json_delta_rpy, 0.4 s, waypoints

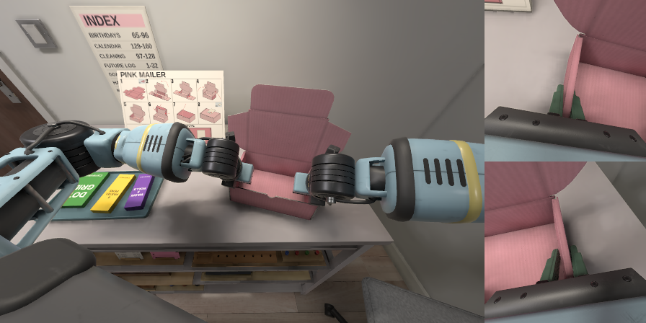R 563 -70 33, 53 -4 -85, 5 -100 8, 22. L 550 157 31, 55 4 -83, 5 -100 -1, 9. Base. Camera 214 27 425, 70 24 -67, 33 -95 0

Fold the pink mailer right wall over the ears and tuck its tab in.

{"right": {"position": {"x": 1.4, "y": -3.0, "z": -4.0}, "rotation": {"roll": 3.1, "pitch": 0.6, "yaw": -0.7}, "grip": 0.06}, "left": {"position": {"x": -0.2, "y": 0.5, "z": -8.9}, "rotation": {"roll": 0.3, "pitch": 0.8, "yaw": 0.0}, "grip": 0.00}, "base": {"forward": 0.1, "left": 0.0, "turn_left": 0.0}}
